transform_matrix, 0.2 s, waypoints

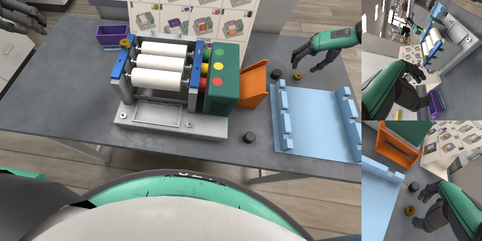R 557 -344 873, 0 -1 -100, 26 97 -1, 42, tips 15 18 125, 23 75 125, 6 75 125, -10 40 66, -22 39 60. L 390 404 1060, 48 -7 -87, -13 98 -15, 37, tips 15 -21 124, 23 -73 126, 6 -73 125, -10 -40 66, -22 -39 60. Base. Head 9 60. Camera 107 10 1298, 41 8 -91, 15 -99 -1
right matrix: -0.967 0.255 0.003 0.557 0.255 0.967 -0.007 -0.344 -0.004 -0.006 -1.000 0.873; gripper: 0.042; thumb: 0.015 0.018 0.125; index: 0.023 0.075 0.125; middle: 0.006 0.075 0.125; ring: -0.010 0.040 0.066; little: -0.022 0.039 0.060
left matrix: -0.865 -0.132 0.484 0.390 -0.190 0.979 -0.071 0.404 -0.465 -0.154 -0.872 1.060; gripper: 0.037; thumb: 0.015 -0.021 0.124; index: 0.023 -0.073 0.126; middle: 0.006 -0.073 0.125; ring: -0.010 -0.040 0.066; little: -0.022 -0.039 0.060
base: 0.000 0.000 0.000
head: 0.152 1.046

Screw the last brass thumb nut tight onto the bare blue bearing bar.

right matrix: -0.967 0.254 0.011 0.551 0.254 0.967 -0.005 -0.345 -0.012 -0.002 -1.000 0.853; gripper: 0.041; middle: 0.006 0.074 0.125; ring: -0.010 0.040 0.065; little: -0.021 0.039 0.060
left matrix: -0.865 -0.132 0.485 0.390 -0.189 0.979 -0.071 0.403 -0.465 -0.153 -0.872 1.061; little: -0.021 -0.039 0.060
